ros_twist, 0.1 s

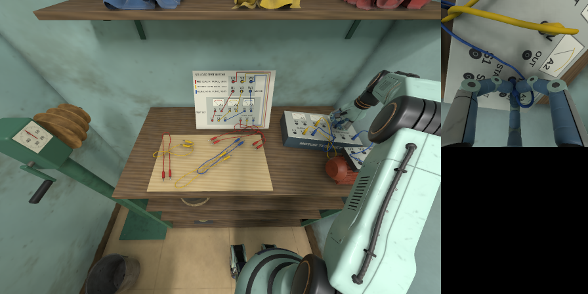R 578 -383 1000, 21 -5 -98, 96 -19 21, 7, tips 0 -11 131, 10 6 132, -10 7 132. Base. Camera 44 210 1521, 61 -1 -80, -1 -100 0

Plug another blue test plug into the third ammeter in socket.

twist: {linear: {x: 0.010, y: 0.005, z: -0.032}, angular: {x: 0.00, y: 0.00, z: 0.00}}
gripper: {position: 0.000}
thumb: {thumb_x: 0.000, thumb_y: 0.000, thumb_z: 0.000}
index: {index_x: 0.000, index_y: 0.000, index_z: 0.000}
middle: {middle_x: 0.000, middle_y: 0.000, middle_z: 0.000}
cmd_vel: {linear: {x: 0.000, y: 0.000}, angular: {z: 0.00}}
